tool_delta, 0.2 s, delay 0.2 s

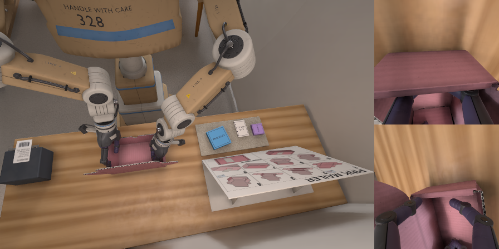R -222 690 152, -6 90 -44, 13 45 89, 48, tips 0 -34 147, 0 31 146. L -82 737 169, -30 94 -15, 21 -9 -97, 0, tips 0 4 144, 0 -5 145. Base. Camera 754, 7 92 38, 100 -7 0

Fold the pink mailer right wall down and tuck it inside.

R502510507493501501488t500511498i500500500 L507493512501502501500t500471480i500541469 B500500500
